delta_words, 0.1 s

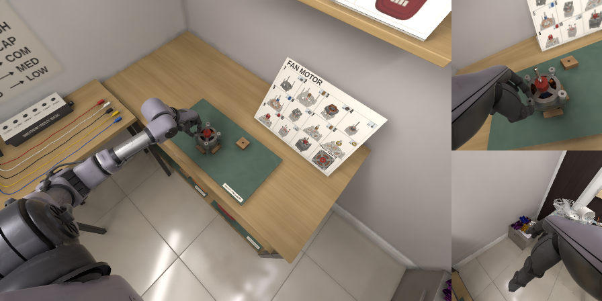R 430 587 -134, 12 94 32, 94 0 -35, 96, tips 15 -12 123, 26 105 124, 5 106 125, -16 106 122, -40 102 103. L -128 731 457, 13 98 -17, -53 -7 -84, 5, tips 13 -33 123, 22 -61 124, 5 -44 63, -12 -41 56, -27 -39 51. Base. Head 43 63. Camera 834, 0 89 45, 100 0 0

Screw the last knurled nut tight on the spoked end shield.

R right 1 near 1 tipaway 0 L down 1 near 2 ccw 27 close 1t501499500i500500500m500500500r500500500l500500500 B500500500
